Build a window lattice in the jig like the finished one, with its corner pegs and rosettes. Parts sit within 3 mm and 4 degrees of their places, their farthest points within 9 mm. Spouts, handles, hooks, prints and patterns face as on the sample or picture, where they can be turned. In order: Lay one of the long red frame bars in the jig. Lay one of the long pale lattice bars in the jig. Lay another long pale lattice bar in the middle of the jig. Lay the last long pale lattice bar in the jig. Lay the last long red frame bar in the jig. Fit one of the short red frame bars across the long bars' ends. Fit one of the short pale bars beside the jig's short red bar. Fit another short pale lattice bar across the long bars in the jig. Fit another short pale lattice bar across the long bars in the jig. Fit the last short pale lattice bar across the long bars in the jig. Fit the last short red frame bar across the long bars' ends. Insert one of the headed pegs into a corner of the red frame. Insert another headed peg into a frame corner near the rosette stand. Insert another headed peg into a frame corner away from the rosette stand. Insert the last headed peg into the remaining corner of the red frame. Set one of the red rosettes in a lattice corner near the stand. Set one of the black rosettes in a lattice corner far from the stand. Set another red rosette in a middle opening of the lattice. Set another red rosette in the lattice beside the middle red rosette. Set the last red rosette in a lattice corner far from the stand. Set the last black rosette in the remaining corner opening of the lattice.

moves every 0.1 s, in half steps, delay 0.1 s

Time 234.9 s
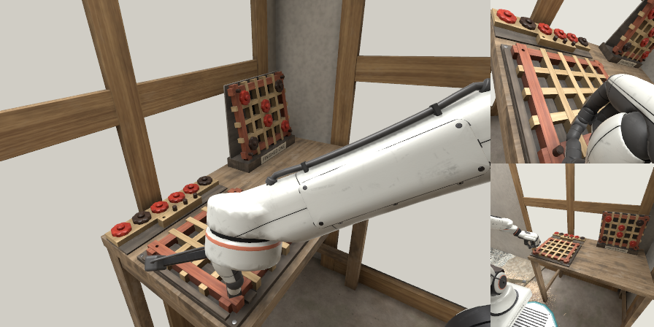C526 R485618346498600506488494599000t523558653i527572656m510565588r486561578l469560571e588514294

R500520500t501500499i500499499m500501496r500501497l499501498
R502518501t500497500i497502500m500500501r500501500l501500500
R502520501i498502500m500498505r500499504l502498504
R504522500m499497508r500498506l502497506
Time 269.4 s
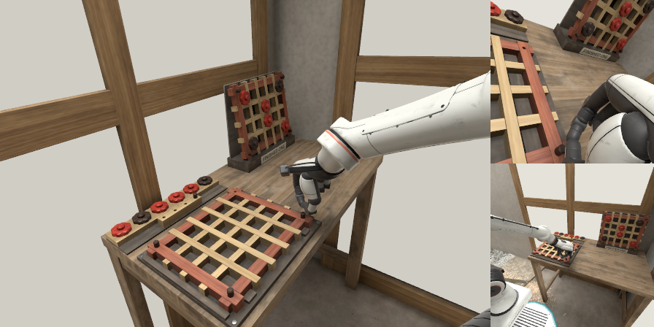C526 R533616408498600507488493599000t525557653i531571655m509565586r486562577l468560570e581515284

Rt499497500i496504501m500500501r499501500l500500501
Ri499503501m500498505r500499504l502498504
R499500502m500498507r500499502l501499502
R480500509t500497501i499504501m500499508r500499502l502496504
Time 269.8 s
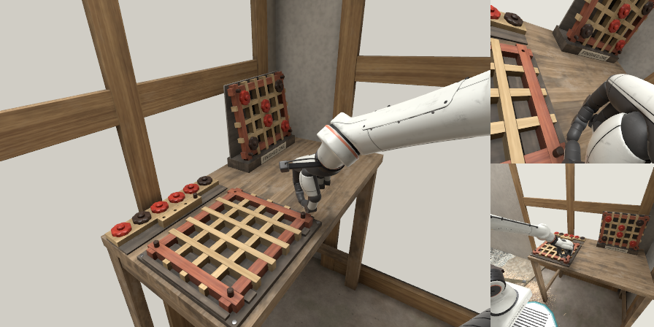C526 R533616408498600507488493599000t524554653i528575656m509564589r486561579l468559572e581515284

R459500516t500492501i498511501m500499508r500497508l500499506
R436500526t500489501i497514500m499500508r500498510l501497511
R417502533i498511500m499500509r500498507l501499507
R407502538m500500508
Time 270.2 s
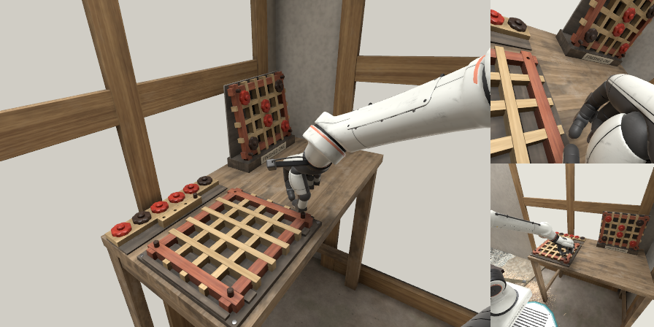C526 R520616414499600506488493599010t524544654i525589657m509563599r486559588l469556581e577514295

R403500537m500500503r499500503l501500502
R400500538501500503500t501500500m500500502
R401500539m500499502r500500503l501500503
R400500541r500500503
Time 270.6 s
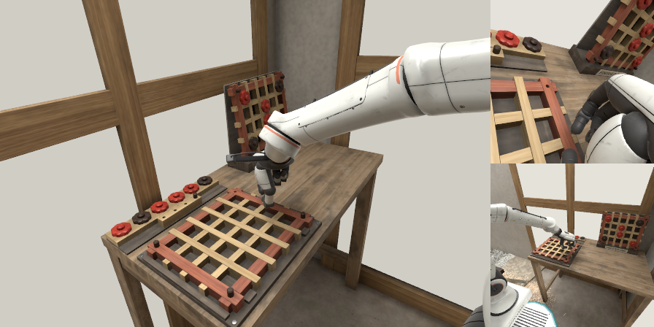C526 R501617422499600506488494599012t524543654i525591657m509563603r485558591l470556583e566515310

R401498539r500499502l501499501
R403498537t500501500r500499502
R403498537
R403500540501500503500
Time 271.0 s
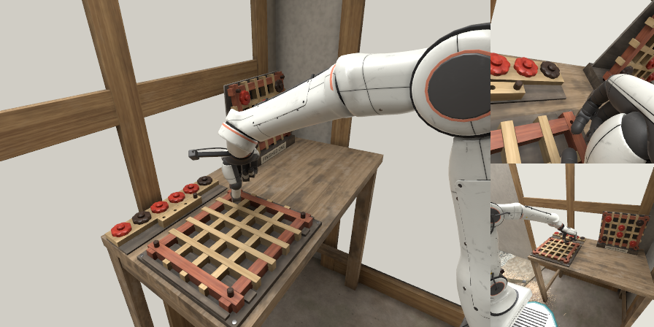C526 R476617432499600506488494599011t525544654i525591657m509562605r486557594l470555585e552521323

R403498540
R411498536502500504500
R420500529
R444512521
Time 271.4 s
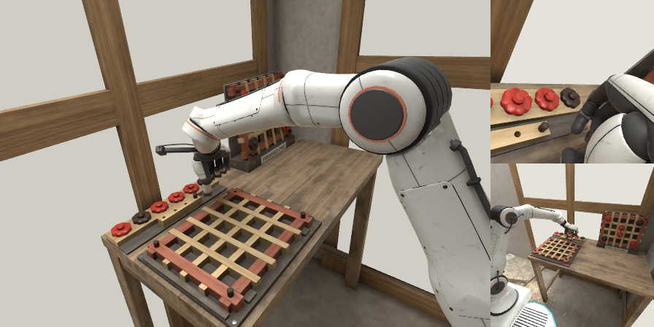C526 R458617439498600505488494599011t525544654i525591657m509562605r486557594l470555585e538531334

R471520512
R491514506
hold
hold
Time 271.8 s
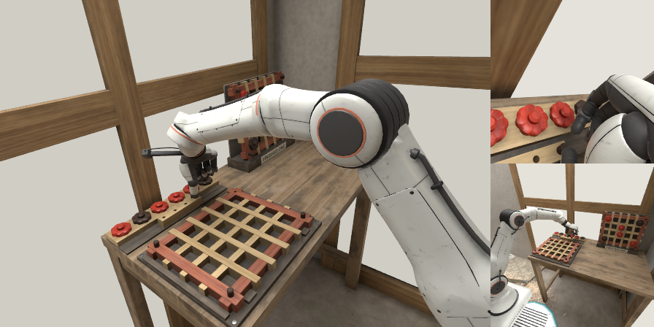C526 R452621442497600506488494599011t525544654i525591657m509562605r486557594l470555585e535534336

hold
hold
hold
R504498498
hold
